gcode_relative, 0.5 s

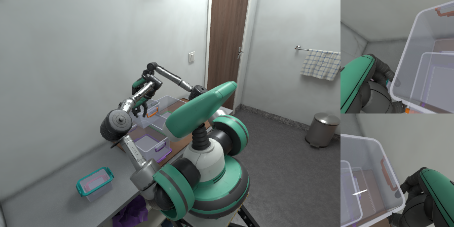R 673 -150 317, -1 0 -100, 72 69 0, 13, tips 14 29 124, 14 71 125, 6 44 67, -10 41 60, -21 40 54. L 494 -15 317, -1 -1 -100, -71 -70 2, 13, tips 13 -27 123, 15 -65 124, 6 -45 63, -10 -43 56, -22 -41 51. Base. Camera -251 461 866, 61 -58 -54, -71 -70 -6

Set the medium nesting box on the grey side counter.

T1 G91 G1 X0.0 Y0.0 Z0.0 A0.0 B0.0 C0.0 S0.0
T1 M100 (thumb) 1.0 1.8 -0.4
T1 M100 (index) 1.0 -2.0 -1.0
T1 M100 (middle) 0.0 0.5 -2.4
T1 M100 (ring) -0.4 1.4 -2.8
T1 M100 (little) -0.5 0.8 -2.1
T2 G91 G1 X0.0 Y0.0 Z0.0 A0.0 B0.0 C0.0 S0.0
M100 (base) 5.7 105.8 -0.2
